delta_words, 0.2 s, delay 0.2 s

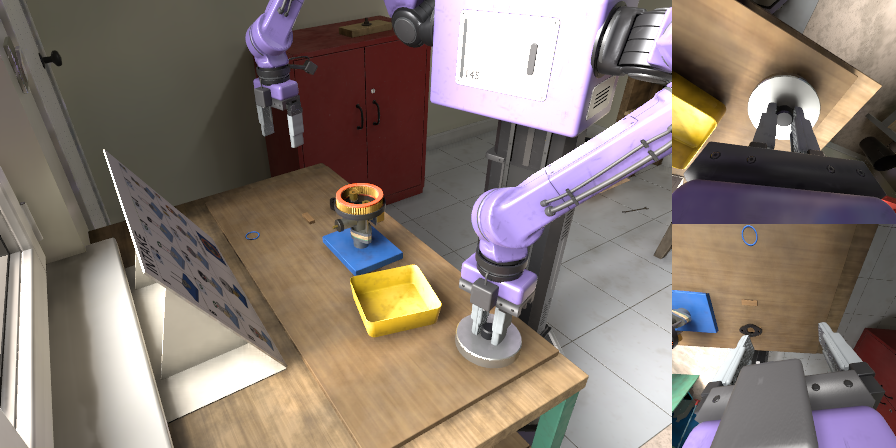R -146 414 1000, 0 100 0, -70 0 72, 94. L 206 562 532, 0 100 0, 71 0 -71, 23. Base. Camera 606, -3 55 83, 100 6 0

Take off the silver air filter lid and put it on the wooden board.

R right 0 L left 1 down 1 away 1 tipaway 0 open 17 B500500500
